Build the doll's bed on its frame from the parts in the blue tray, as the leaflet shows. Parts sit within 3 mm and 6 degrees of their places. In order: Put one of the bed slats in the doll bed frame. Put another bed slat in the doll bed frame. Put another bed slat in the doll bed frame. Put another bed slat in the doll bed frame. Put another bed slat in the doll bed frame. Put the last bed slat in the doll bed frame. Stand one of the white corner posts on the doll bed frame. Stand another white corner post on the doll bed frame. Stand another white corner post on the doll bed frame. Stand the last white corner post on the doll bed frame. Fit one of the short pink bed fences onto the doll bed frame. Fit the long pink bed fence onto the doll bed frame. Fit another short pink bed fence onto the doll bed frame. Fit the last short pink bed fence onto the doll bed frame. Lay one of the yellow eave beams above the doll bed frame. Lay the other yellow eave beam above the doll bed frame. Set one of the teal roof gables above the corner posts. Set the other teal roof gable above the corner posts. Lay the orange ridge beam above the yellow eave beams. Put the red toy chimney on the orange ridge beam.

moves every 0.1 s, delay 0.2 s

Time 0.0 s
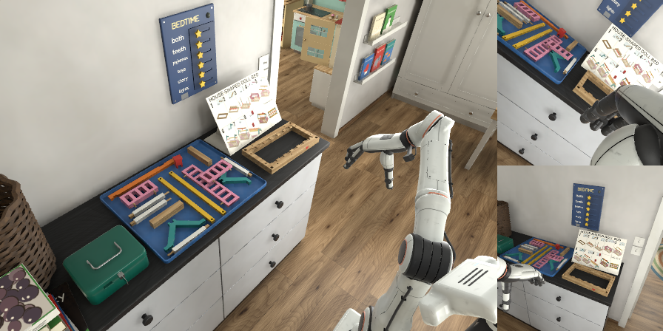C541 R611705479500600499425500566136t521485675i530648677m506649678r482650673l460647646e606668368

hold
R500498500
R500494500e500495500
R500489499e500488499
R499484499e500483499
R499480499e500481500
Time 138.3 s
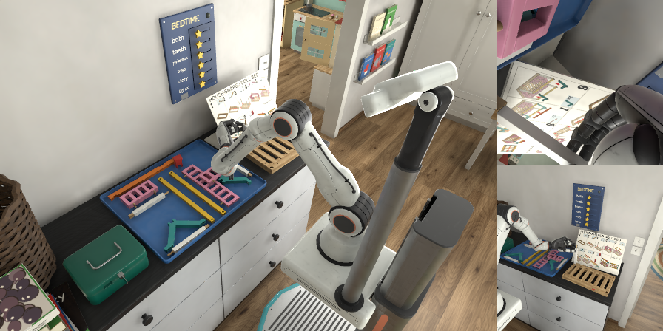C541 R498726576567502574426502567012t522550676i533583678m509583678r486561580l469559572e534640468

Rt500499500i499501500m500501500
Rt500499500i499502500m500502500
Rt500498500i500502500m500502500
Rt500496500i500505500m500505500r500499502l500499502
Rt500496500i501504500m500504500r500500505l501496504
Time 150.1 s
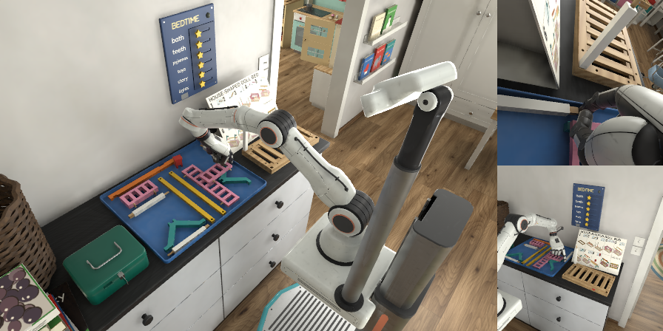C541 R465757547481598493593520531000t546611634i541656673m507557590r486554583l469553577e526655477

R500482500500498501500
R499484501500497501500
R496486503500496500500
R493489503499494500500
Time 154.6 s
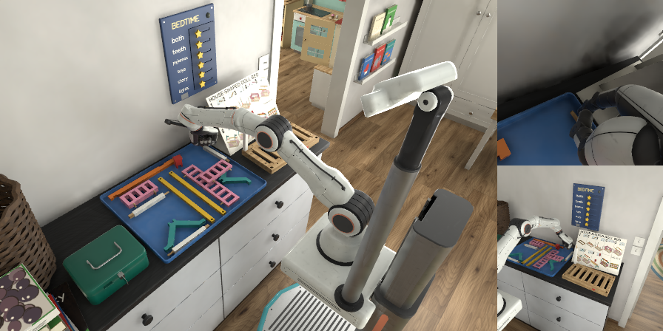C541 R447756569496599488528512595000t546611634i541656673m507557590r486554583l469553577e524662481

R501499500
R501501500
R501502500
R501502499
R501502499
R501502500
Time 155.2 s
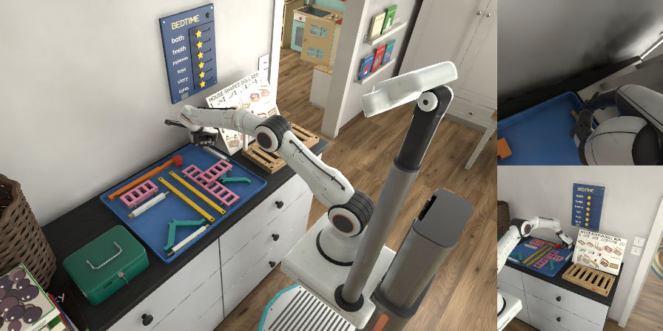C541 R447757569496599489528512595000t546611634i541655673m507557590r486554583l469553577e523663481

R501501500
hold
Ri500501499
hold
hold
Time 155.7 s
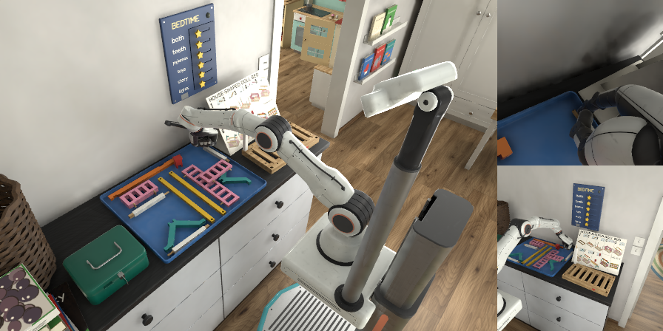C541 R447758569497599489528512595000t546611634i541655672m507557590r486554583l469553577e523663481

R499500496
R497500493
R496500492
R496500493i499500500
R496501492
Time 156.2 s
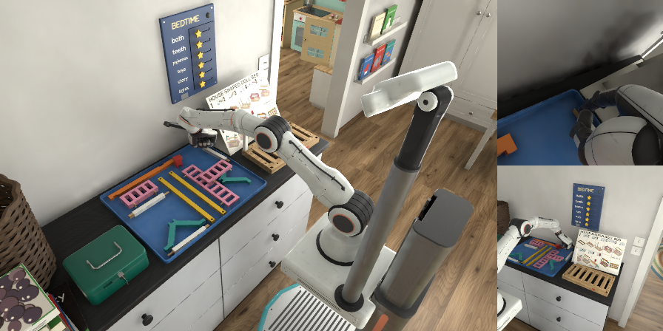C541 R446758567496599489528512595000t546611634i541657672m507557590r486554583l469553577e523663481

R496500492
R496500491i500499501
R496499491
R497499490
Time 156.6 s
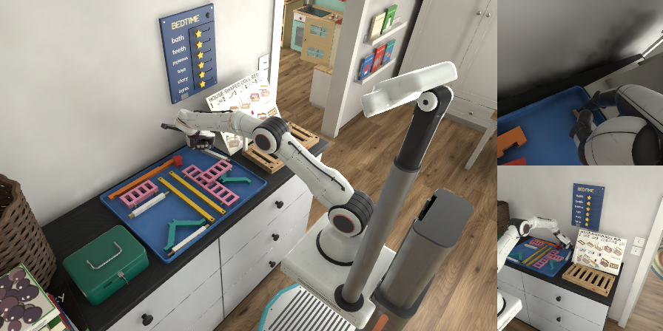C541 R444758564497599489529512595000t546611634i540657672m507557590r486554583l469553577e522663479

R498499491
R497499491
R497498490
R498499488
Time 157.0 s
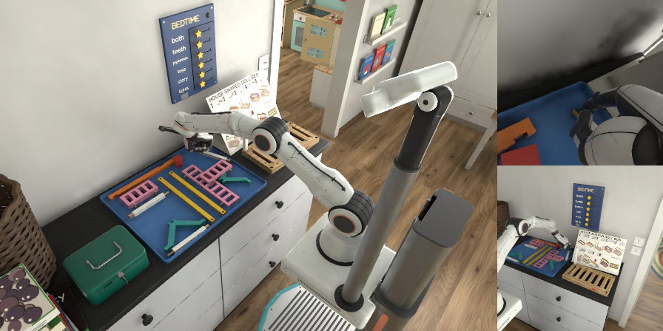C541 R442759560496599489528512595000t546611634i540657672m507557590r486554583l469553577e521662478

R498499486
R498499484
R498499485
R499499490
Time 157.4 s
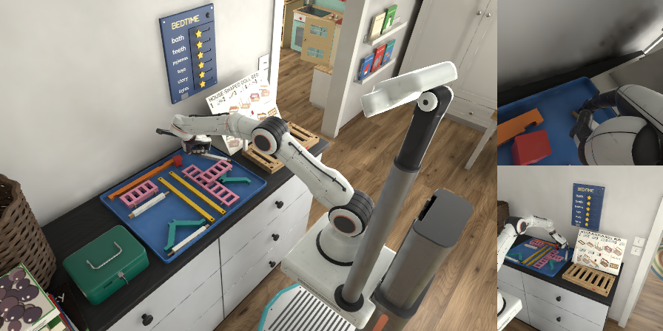C541 R440758555496599489528512595000t546611634i540656672m507557590r486554583l469553577e521660475

hold
hold
hold
R502489501
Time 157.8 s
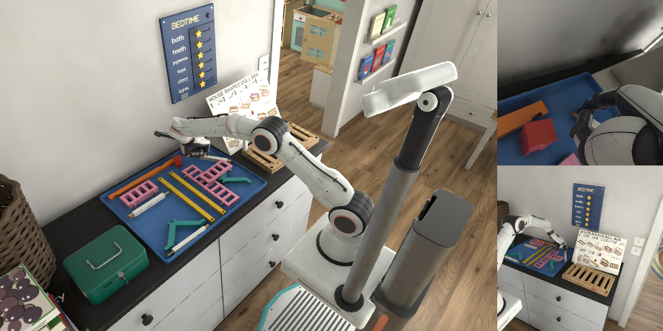C541 R440759551497599489528512595000t546611634i540656672m507557590r486554583l469553577e521658473

R502480502
R501473502
R502474501
R501477500
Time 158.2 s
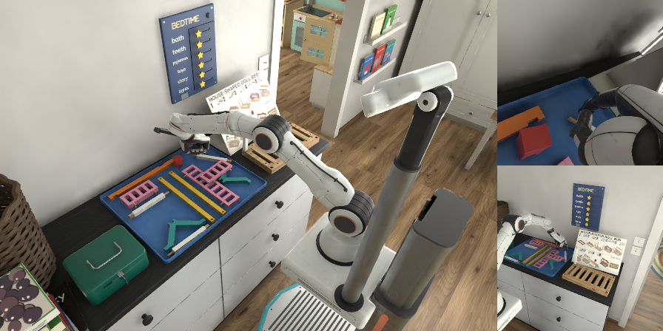C541 R440753552496599489528512595000t546611634i540656672m507557590r486554583l469553577e521657473

R501484500
R501492500
hold
hold
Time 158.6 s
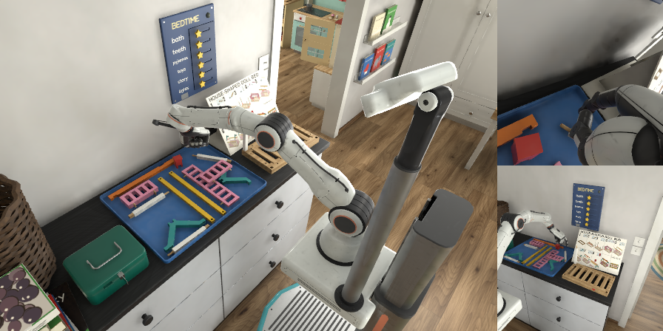C541 R440745552496599489528512595000t546611634i540656672m507557590r486554583l469553577e523654472

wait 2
Rt500491511i499499501m500499506
Rt496462534i497496503m500501535r500500502
Rt486410544i495497503m500536574r500500503l501501502
Rt483401530i495492504m501582575r500502507l501501504
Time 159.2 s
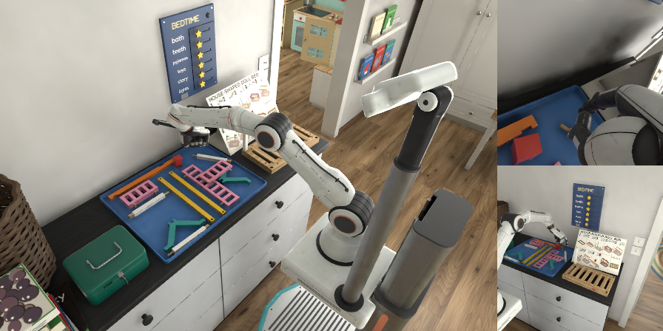C541 R440745552497599489528512595000t546605642i540656673m507555595r486554583l469553577e523654472

Rt483427508i496495502m502577544r500501506
Rt488464496l501500502
Rt492479495m501522500r500501502l501500502
Rm500514499l501501502
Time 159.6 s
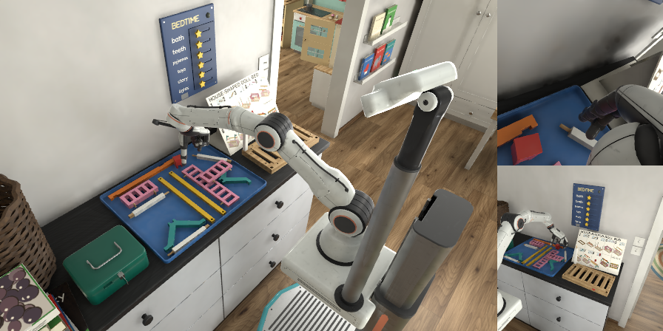C541 R440745552497599489528512595119t527500680i534648677m509633679r486555590l470554581e523654472

Rr500501502
Rr500501502l500501501
Rr500501502l500501502
R504500502501500500500t500509501i501496500m500495500l500501501
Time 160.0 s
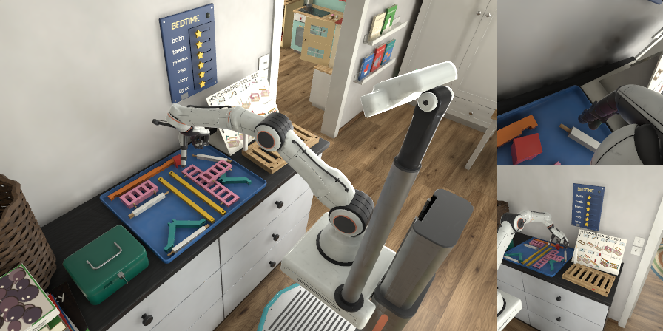C541 R440745552497599489528512595136t521485675i533646678m509649678r486556592l470555583e523654472

R509503509502499499500t500515501i501490500m500489500
R516506516503498499500t500515501i500492499m500488500
R522510522505497499500t500512500i500495498m500488500
R525511524506497499500t500513500i500494499m500488500
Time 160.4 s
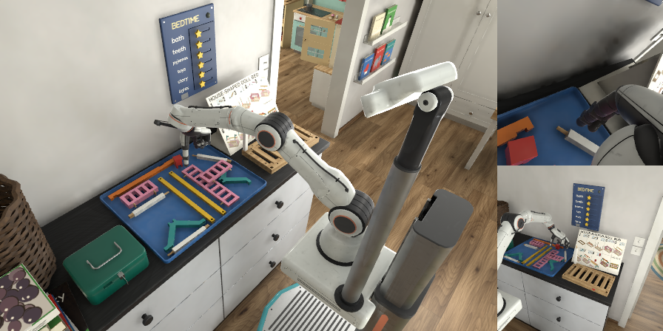C541 R442746555498600490527510596121t522497677i534636680m509641678r486557594l470556585e523654473

R522511522505497499500t500513500i500488500m500488500
R518508517504498499500t500513500i500488500m500488500
R513506512503499499500t500510500i500488500m500488500
R509504507503499500500t500509500i500488500m500488500
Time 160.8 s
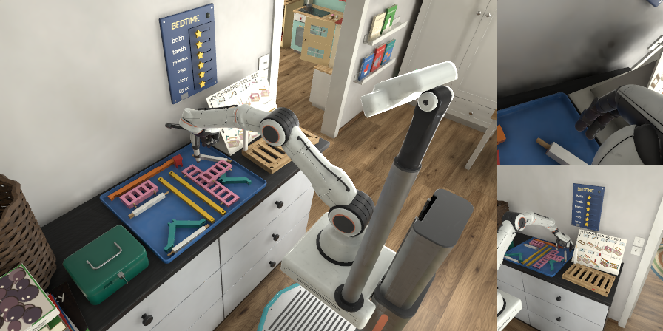C541 R451751565500600497523503597091t522513677i533625678m509625678r486557594l470556585e527651475

R504502503t500509500i500488500m500488500
Rt500508500i500488500m500488500
Rt500508500i500488500m500488500
Rt500509500i500488500m500488500
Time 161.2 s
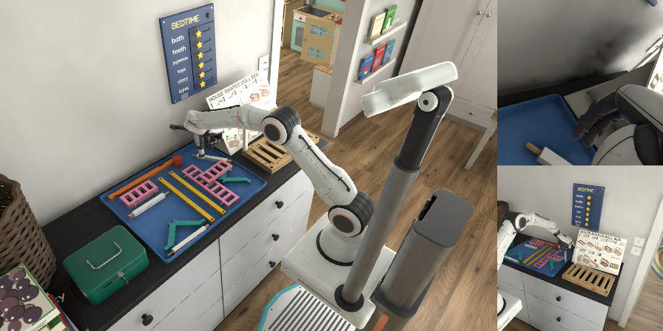C541 R454753568500600500522500598063t521525677i533610678m509609678r486557594l470556585e529651476

Rt500509500i500488500m500488500
Rt500510500i500489500m500494500
Rt500509500i500495500m500495500
Rt500504500i500497500m500497500
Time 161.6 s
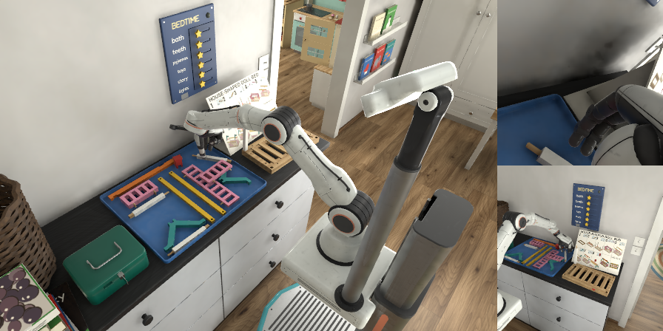C541 R454753568500600500522500598036t522536677i534594678m509593678r486557594l470556585e528651476

Rm500499500
R502501500t500501500m500499500
R502509499500500499500t500504499i500498499m500498499r500500499
R503515499t500502500i500499500m500499500r500501500
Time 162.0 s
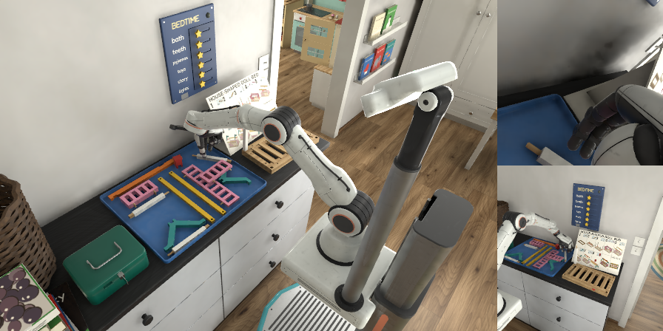C541 R454753568500600500522500598027t522542677i534589678m509591678r486557594l470556585e528651476

R502516499i500501500
R501511500i500501500
hold
hold
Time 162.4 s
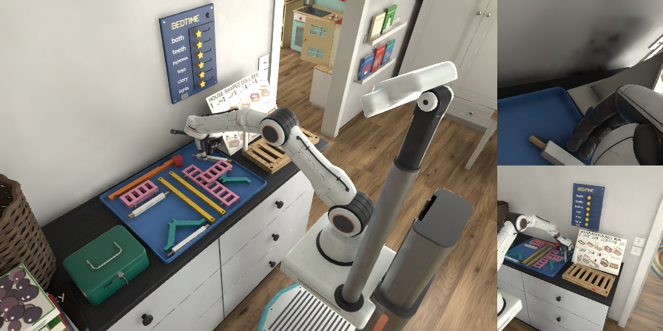C541 R455759568501600500522500598024t522544677i534589678m509590678r486557594l470556585e527653477

hold
hold
Rt500505500i500497500m500495500
Rt500506500i500496500
Rt500506500m500495500
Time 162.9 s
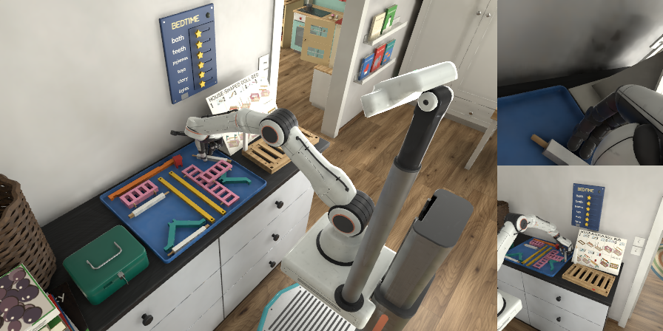C541 R455760568501600500522500598024t522544677i534589678m509590678r486557594l470556585e527653477

Rt500505500i500496501m500495500
Rt500504499i500499500m500498499
Rt501515494i499494497m500493496r500500497l500500498
Rt502527490i498489495m499488494r500500496l501500496
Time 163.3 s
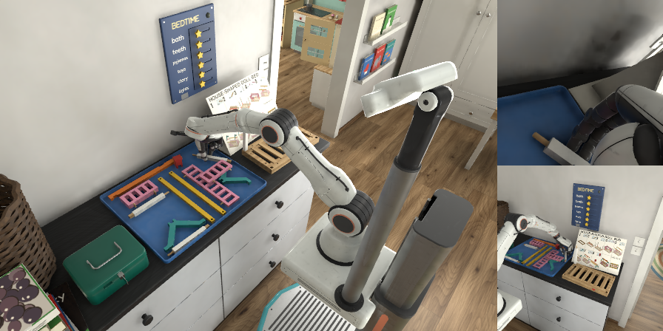C541 R455760568501600500522499598015t522549677i534586678m509585679r486557594l470556585e527653477

Rt503530488i497486495m499486493r500500496l501501496
Rr500500496l501501496
Rr499500496l501501497
Rm499486494r499500496l501501497
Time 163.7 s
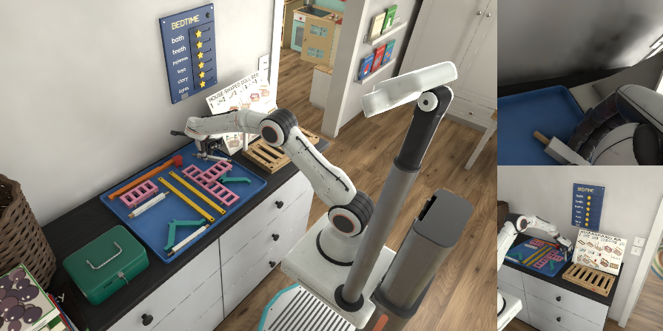C541 R455760568501600500522500598012t522551676i533585677m509584678r486557590l470556581e527653477

Rr500501496l500501497
hold
R501496500i498485495r500501496l500501497
R501489500
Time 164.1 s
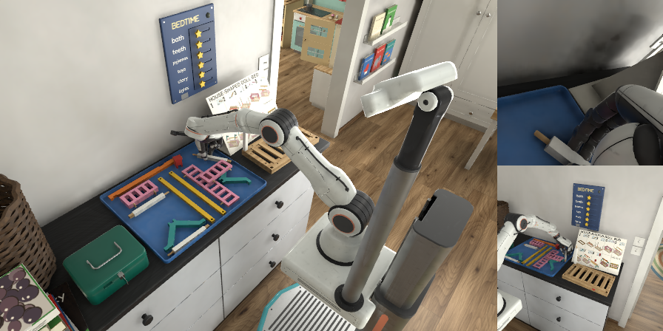C541 R455760568501600500522500598012t522551676i533585678m509584678r486558585l470558577e527653477

R501482499r499501497l500501497
R501478499
R501479500t502528489r500502498
R501483500
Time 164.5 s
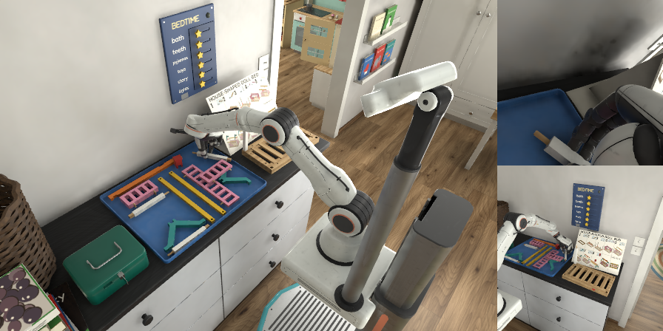C541 R455756568501600500522499598012t522551676i533585678m509584678r486559581l469559573e528652476

R501489500
hold
hold
hold
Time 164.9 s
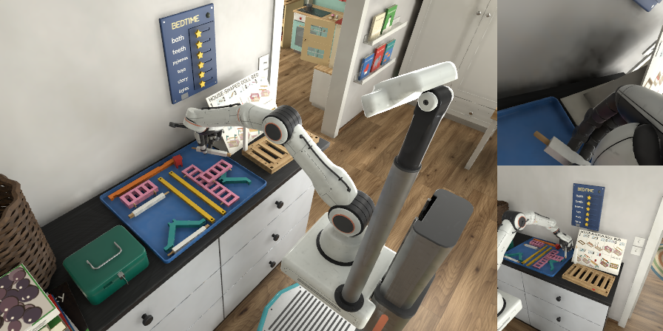C541 R454749568501600500522499598012t522551676i533585678m509584678r486560579l469559572e529649475

hold
R505489494497499502500
R512479487493497504500
R524474479487495508500
